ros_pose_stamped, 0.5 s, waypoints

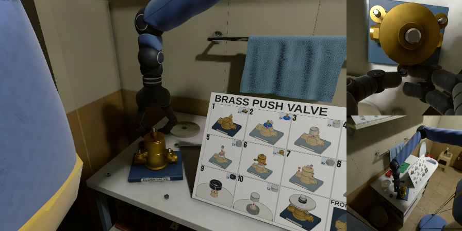R 672 44 893, -3 0 -100, -43 90 2, 4, tips 0 -15 158, 15 13 161, -15 9 158. Camera 69 -281 1276, 84 36 -42, 37 -93 -4
pose: {position: {x: 0.6719, y: 0.0444, z: 0.8927}, orientation: {x: 0.219, y: -0.976, z: -0.006, w: 0.016}}
gripper: {position: 0.0036}
thumb: {thumb_x: 0.0000, thumb_y: -0.0151, thumb_z: 0.1585}
index: {index_x: 0.0152, index_y: 0.0134, index_z: 0.1605}
middle: {middle_x: -0.0152, middle_y: 0.0086, middle_z: 0.1582}

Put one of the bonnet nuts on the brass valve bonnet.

pose: {position: {x: 0.6719, y: 0.0442, z: 0.8887}, orientation: {x: 0.219, y: -0.976, z: -0.006, w: 0.016}}
gripper: {position: 0.0000}
thumb: {thumb_x: 0.0000, thumb_y: -0.0129, thumb_z: 0.1572}
index: {index_x: 0.0152, index_y: 0.0076, index_z: 0.1577}
middle: {middle_x: -0.0152, middle_y: 0.0092, middle_z: 0.1589}
